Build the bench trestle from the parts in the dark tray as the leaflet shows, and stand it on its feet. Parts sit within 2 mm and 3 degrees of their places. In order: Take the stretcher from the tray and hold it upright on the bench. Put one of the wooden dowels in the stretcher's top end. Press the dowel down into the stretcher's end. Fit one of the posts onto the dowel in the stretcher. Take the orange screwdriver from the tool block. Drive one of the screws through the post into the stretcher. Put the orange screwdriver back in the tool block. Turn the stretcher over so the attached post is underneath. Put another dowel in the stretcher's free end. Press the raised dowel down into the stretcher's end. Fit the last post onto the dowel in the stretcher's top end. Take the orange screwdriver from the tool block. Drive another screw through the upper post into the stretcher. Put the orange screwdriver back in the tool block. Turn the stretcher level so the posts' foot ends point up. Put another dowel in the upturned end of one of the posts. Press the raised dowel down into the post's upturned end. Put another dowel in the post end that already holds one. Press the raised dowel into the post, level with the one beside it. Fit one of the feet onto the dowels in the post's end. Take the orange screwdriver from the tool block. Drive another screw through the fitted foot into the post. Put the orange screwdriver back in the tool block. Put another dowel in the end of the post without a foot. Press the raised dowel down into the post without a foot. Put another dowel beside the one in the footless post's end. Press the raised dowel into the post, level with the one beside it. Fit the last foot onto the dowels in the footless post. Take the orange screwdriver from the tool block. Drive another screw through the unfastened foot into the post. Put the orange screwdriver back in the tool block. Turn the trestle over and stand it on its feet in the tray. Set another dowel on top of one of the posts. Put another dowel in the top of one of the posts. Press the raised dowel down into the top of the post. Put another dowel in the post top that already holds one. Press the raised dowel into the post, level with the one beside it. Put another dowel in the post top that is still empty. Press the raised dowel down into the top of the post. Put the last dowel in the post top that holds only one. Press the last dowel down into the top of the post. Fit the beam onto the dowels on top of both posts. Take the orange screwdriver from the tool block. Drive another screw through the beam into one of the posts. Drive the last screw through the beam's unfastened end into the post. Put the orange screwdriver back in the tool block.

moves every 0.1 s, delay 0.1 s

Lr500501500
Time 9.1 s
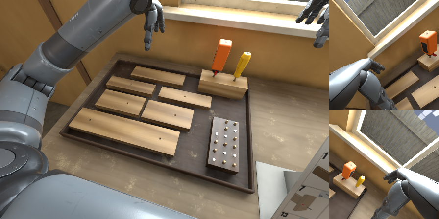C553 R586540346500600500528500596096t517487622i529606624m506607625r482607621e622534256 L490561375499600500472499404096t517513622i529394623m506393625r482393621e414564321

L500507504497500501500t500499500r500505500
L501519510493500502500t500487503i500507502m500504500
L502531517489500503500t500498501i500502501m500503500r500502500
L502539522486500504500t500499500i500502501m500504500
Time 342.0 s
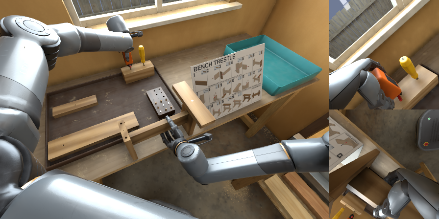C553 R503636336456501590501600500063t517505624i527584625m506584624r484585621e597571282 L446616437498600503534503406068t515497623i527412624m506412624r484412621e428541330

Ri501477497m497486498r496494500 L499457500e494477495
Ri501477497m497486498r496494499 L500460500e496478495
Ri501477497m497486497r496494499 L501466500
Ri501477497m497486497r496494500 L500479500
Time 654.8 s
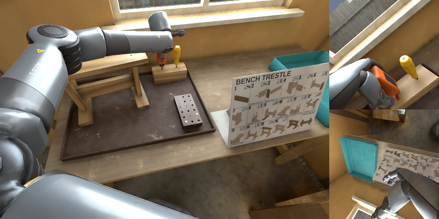C553 R641553341526500597500600500090t517493624i528599625m506600624r483601621e620522207 L493612425501600501520500402062t517492623i527414625m506414625r484413621e438546332

hold
hold
hold
Lt500494500i500505500m500505500r500505500
hold
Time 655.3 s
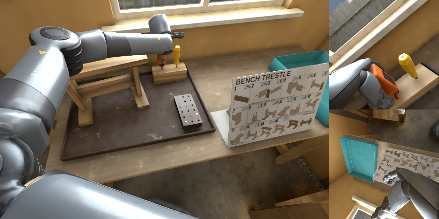C553 R641553341526500597500600500090t517493624i528599625m506600624r483601621e620522208 L493613425501600501520500402062t517492623i527414625m506414625r484413621e438547333

Li500505500m500505500r500505500
Lt500501500i500505500m500505500r500505500
Li500505500m500505500r500505500
Li500499500m500505500r500505500
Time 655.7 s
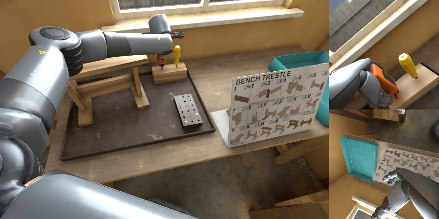C553 R641553341526500597500600500090t517493624i528599625m506600624r483601621e620522208 L493613425501600501520500402051t517487623i527419625m506419625r484419621e438547333

Lm500505500r500505500
Lm500505500r500505500
Lm500505500r501506500
Lt500490500i500506500m500502499r500503500
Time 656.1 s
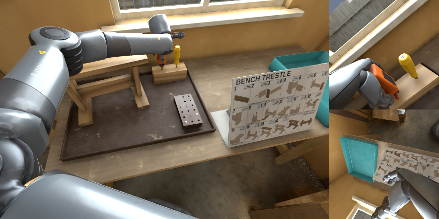C553 R641553341526500597500600500090t517493624i528599625m506600624r483601621e620522208 L493613425501600501520501402050t517489623i527420625m506425625r485426621e438547333

Lt502471495i499516497m500507497
Lt504457487i498524494m500512495
Lt504461485i498522494m500516494
Lt505458484i498525493m500520494r500501500
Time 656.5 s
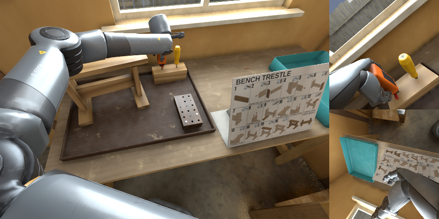C553 R641553341526500597500600500090t517493624i528599625m506600624r483601621e620522207 L493613425501600501520501402037t517480623i526426624m506426624r485429621e438547332

L499500500m500521494r500504500
Lt505459483
hold
L500498500
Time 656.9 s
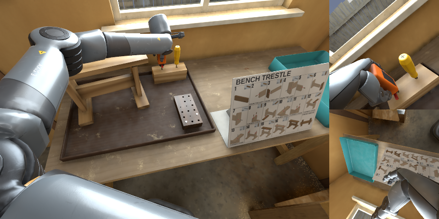C553 R641553341526500597500600500090t517493624i528599625m506600624r483601621e620522207 L493613425501600501520501402035t516479623i526427624m506427625r486432621e438547332

L500495500
L499487500
L499476500
R499499499 L498468499
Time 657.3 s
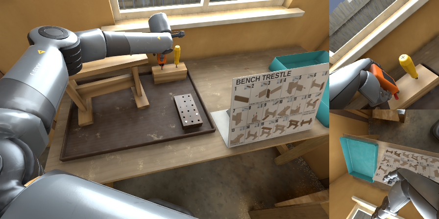C553 R641553341526500597500600500090t517493624i528599625m506600624r483601621e620522207 L493612425501600500520500402035t516479623i526427624m506427625r486433621e437546332

R500499498 L499464498e496482499
L500464499e498483499
R500500499 L499466499e498486499
L499471499e499487499
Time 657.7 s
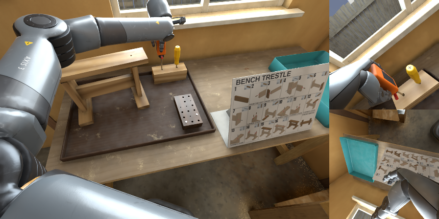C553 R642553341526500597500600500090t517493624i528599625m506600624r483601621e620522207 L493597425501600501520501402035t516479623i526427624m506427625r486433621e436540332

L500475499
L503484491500504500500
L508495477500511500500
L512503463500517500500t507458482m500521492
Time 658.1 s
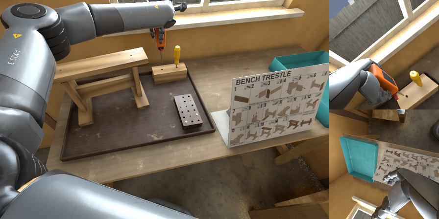C553 R641553341526500597500600500090t517493624i528599625m506600624r483601621e620522207 L493588424501600501519501402035t516479623i526427624m506427625r486433621e434536331

L516506453500522500500
L518506447500525500500e470495488
L520506444500526500500e474494488
L520505444500526501500e479495489
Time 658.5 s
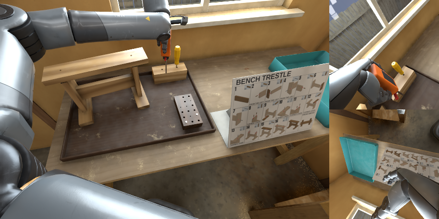C553 R642553341526500597500600500090t517493624i528599625m506600624r483601621e620522207 L500590405501600501487501401035t516479623i526427624m506427625r486433621e421535327

L520504445499527501500
L520504445499527500500
L520504444499526500500
L519506444500526500500
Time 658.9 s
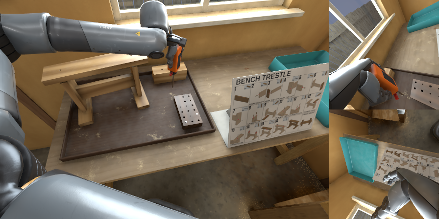C553 R641553341526500597500600500090t517493624i528599625m506600624r483601621e620522207 L507592384501600501454501411035t516479623i526427624m506427625r486433621e413533322

L519508445500526500500e494499496
L520511445499527500500e499500499
L520513446499527501500e503502502
L517512454499522501500e503502503
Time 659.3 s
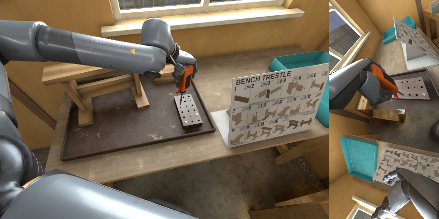C553 R642553341526500597500600500090t517493624i528599625m506600624r483601621e620522207 L517596357501600501420501439035t516479623i526427624m506427625r486433621e410533321

L512508467500516500500e505503503
L507504480500510499500e501502501
L503502490499505500500e501500501
L501500495499502500500e502500501
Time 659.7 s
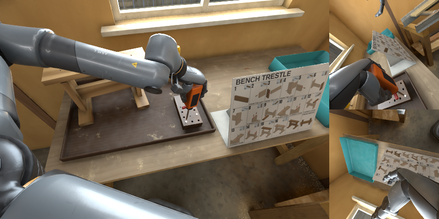C553 R641553341526500597500600500090t517493624i528599625m506600624r483601621e620522207 L522599342501600501408501461035t516479623i526427624m506427625r486433621e411534322

Le500499500
hold
L500499500
hold
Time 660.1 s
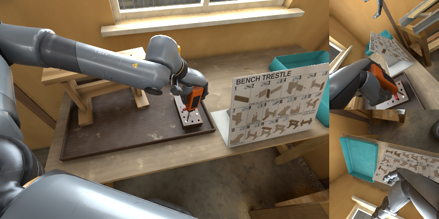C553 R641553341526500597500600500090t517493624i528599625m506600624r483601621e620522207 L523600341500600500407500463035t516479623i526427624m506427625r486433621e412534322

hold
L499500501
L499501503
L498502504501500499500
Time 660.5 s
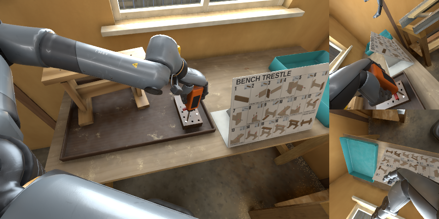C553 R641553341526500597500600500090t517493624i528599625m506600624r483601621e620522207 L523600341501600500407500463035t516479623i526427624m506427625r486433621e412534322

L498502504
L499502502
L500501501
L500502500
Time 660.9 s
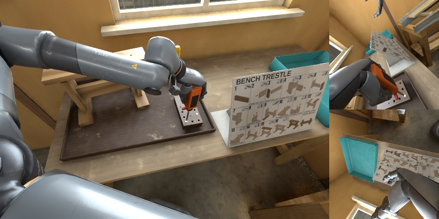C553 R642553341526500597500600500090t517493624i528599625m506600624r483601621e620522207 L522601343501600500407501463035t516479623i526427624m506427625r486433621e411535322

L500502500
L500503499
L500503500
L499504500
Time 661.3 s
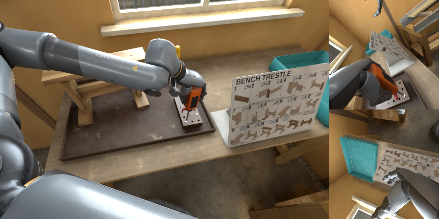C553 R641553341526500597500600500090t517493624i528599625m506600624r483601621e620522207 L522602343502600501407502463035t516479623i526427624m506427625r486433621e411536322

L499506500
hold
L499506500
hold
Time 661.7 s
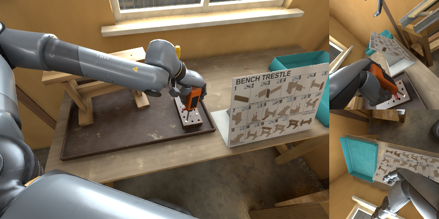C553 R642553341526500597500600500090t517493624i528599625m506600624r483601621e620522208 L522603343502600501407502463035t516479623i526427624m506427625r486433621e411537323

hold
hold
L499504501
L499501501
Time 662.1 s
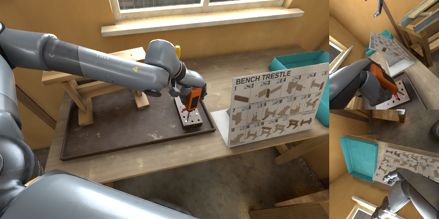C553 R642553341526500597500600500090t517493624i528599625m506600624r483601621e620522208 L523603343502600501407502463035t517479623i526427624m506427625r486433621e411537322

L499497501
L499492501
L499485500
L499479499
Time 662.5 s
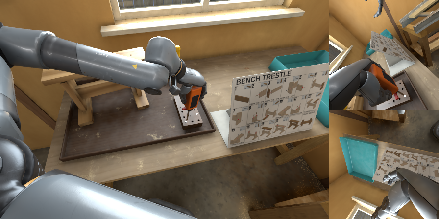C553 R641553341526500597500600500090t517493624i528599625m506600624r483601621e620522207 L522601343502600500407501463035t517479623i526427624m506427625r486433621e411536322

L500477498
L501477499
L500479499
L500485500
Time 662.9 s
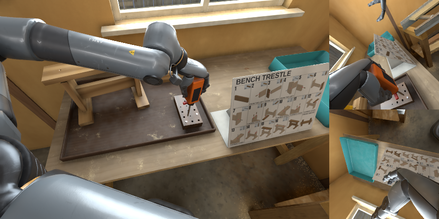C553 R641553341526500597500600500090t517493624i528599625m506600624r483601621e620522208 L522593343502600501407502463035t517479623i526427624m506427625r486433621e410531321

L500492500e501493499
hold
hold
hold
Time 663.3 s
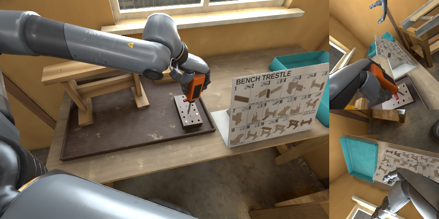C553 R642553341526500597500600500090t517493624i528599625m506600624r483601621e620522207 L522589343501600501407501463035t517479623i526427624m506427625r486433621e410529320

L499516499499501500500
L499531499
L499527499
L500512500
